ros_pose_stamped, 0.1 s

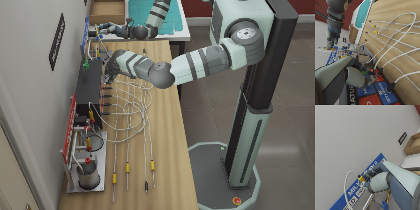R 617 -286 229, 90 43 -2, 43 -90 0, 8, tips 14 29 105, 20 49 106, 5 49 105, -8 36 46. L 567 -66 100, 33 0 -94, -4 100 -1, 0, tips 17 -31 104, 14 -48 105, 6 -37 53, -8 -32 49. Base. Camera 437 1113 1039, -6 -73 -68, -100 7 1
right_pose: {position: {x: 0.6166, y: -0.2864, z: 0.2293}, orientation: {x: -0.697, y: -0.155, z: -0.683, w: 0.155}}
right_gripper: {position: 0.0077}
right_thumb: {thumb_x: 0.0137, thumb_y: 0.0287, thumb_z: 0.1048}
right_index: {index_x: 0.0202, index_y: 0.0491, index_z: 0.1056}
right_middle: {middle_x: 0.0050, middle_y: 0.0488, middle_z: 0.1049}
right_ring: {ring_x: -0.0082, ring_y: 0.0359, ring_z: 0.0465}
left_pose: {position: {x: 0.5671, y: -0.0657, z: 0.0999}, orientation: {x: -0.022, y: 0.985, z: -0.003, w: 0.169}}
left_gripper: {position: 0.0000}
left_thumb: {thumb_x: 0.0169, thumb_y: -0.0307, thumb_z: 0.1036}
left_index: {index_x: 0.0136, index_y: -0.0481, index_z: 0.1054}
left_middle: {middle_x: 0.0056, middle_y: -0.0368, middle_z: 0.0534}
left_ring: {ring_x: -0.0080, ring_y: -0.0318, ring_z: 0.0490}
base: {forward: 0.0000, left: 0.0000, turn_left: 0.000}

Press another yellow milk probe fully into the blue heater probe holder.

right_pose: {position: {x: 0.6167, y: -0.2854, z: 0.2252}, orientation: {x: -0.701, y: -0.157, z: -0.678, w: 0.153}}
right_gripper: {position: 0.0000}
right_thumb: {thumb_x: 0.0148, thumb_y: 0.0458, thumb_z: 0.0987}
right_index: {index_x: 0.0179, index_y: 0.0400, index_z: 0.1017}
right_middle: {middle_x: 0.0045, middle_y: 0.0410, middle_z: 0.1011}
right_ring: {ring_x: -0.0082, ring_y: 0.0359, ring_z: 0.0464}
left_pose: {position: {x: 0.5694, y: -0.0648, z: 0.0995}, orientation: {x: -0.023, y: 0.985, z: -0.002, w: 0.169}}
left_thumb: {thumb_x: 0.0158, thumb_y: -0.0479, thumb_z: 0.0958}
left_index: {index_x: 0.0162, index_y: -0.0323, index_z: 0.0989}
left_middle: {middle_x: 0.0056, middle_y: -0.0368, middle_z: 0.0538}
left_ring: {ring_x: -0.0080, ring_y: -0.0317, ring_z: 0.0489}
base: {forward: 0.0002, left: 0.0000, turn_left: 0.000}
